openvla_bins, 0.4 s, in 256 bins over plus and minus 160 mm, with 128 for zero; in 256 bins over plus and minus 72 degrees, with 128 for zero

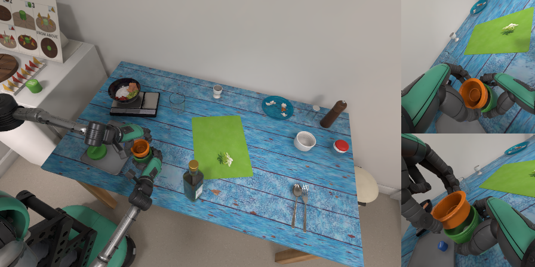R -238 88 929, -57 -39 72, 79 -51 34, 65, tips 15 3 125, 21 83 125, 4 84 125, -13 85 121, -28 88 110. L -237 50 858, -3 54 84, -67 61 -42, 67, tips 15 -6 124, 24 -88 125, 6 -88 125, -10 -42 56, -22 -42 51. Base. Camera 923, 3 -55 -84

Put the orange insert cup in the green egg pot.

128 128 128 128 128 128 134 128 128 128 128 128 128 128 128 128 128 128 128 128 128 128 128 129 129 128 128 128 140 128 128 128 128 128 128 128 128 128 128 127 127 128 128 128 128 128 128
